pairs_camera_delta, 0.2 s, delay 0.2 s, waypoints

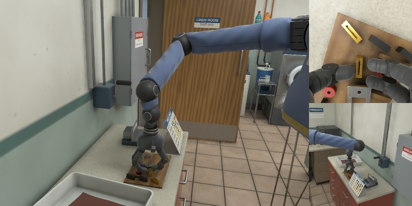R -22 294 1109, -3 95 30, -99 0 -11, 19, tips 0 -21 159, 15 20 160, -15 20 160. Camera 650, 3 -95 -30

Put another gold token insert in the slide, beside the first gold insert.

position x=+0 y=+6 z=+2 rotation rx=+0.0 ry=-0.9 rz=-0.1 grip=-1 thumb thumb_x=+0 thumb_y=+0 thumb_z=+0 index index_x=+0 index_y=+0 index_z=+1 middle middle_x=+0 middle_y=+0 middle_z=+1
